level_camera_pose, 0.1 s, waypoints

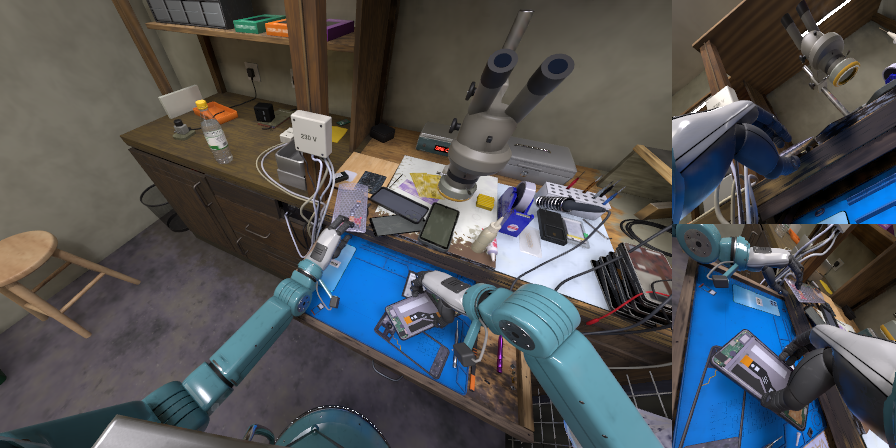R 200 490 191, 0 100 0, -36 0 93, 58, tips 15 9 124, 21 80 125, 4 83 125. L 33 482 393, 54 39 74, -14 91 -38, 25, tips 15 -28 124, 21 -68 125, 4 -69 125. Base. Camera 585, 0 75 66, 100 0 0
R550623298500600500464500593058t500500500i500500500m500500500 L508621348554539574486591462025t500500500i500500500m500500500 B500500500

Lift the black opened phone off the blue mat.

R550623298500600500464500593043t501515499i500492499m500493499 L509621355554539574486591462016t501492498i500505499m500502499
